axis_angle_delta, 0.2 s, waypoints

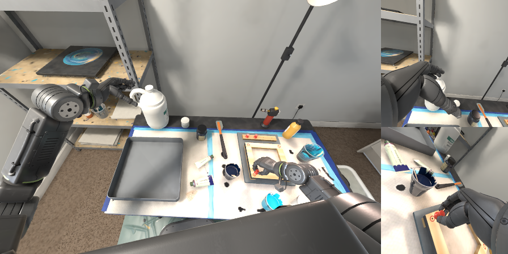R 302 -368 95, 0 0 -100, 93 37 0, 8, tips 13 29 105, 20 51 105, 5 48 106, -9 36 47, -18 35 43. L 536 113 439, 16 -76 -63, -99 -12 -11, 81, tips 13 10 103, 18 -89 104, 3 -89 105, -11 -90 102, -24 -88 86. Base. Head -10 53. Camera 119 -9 754, 60 -11 -79, -18 -98 0

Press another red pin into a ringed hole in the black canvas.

right position: 0.0 0.0 0.0; rotation: -0.21 -0.22 0.95 0.1; gripper: 0.0; thumb: 0.0 1.0 -0.3; index: -0.1 -0.5 -0.1; middle: 0.0 -0.5 -0.2; ring: 0.0 0.0 0.0; little: 0.0 0.0 0.0
left position: 0.0 0.0 0.0
base: 0.0 0.0 0.0
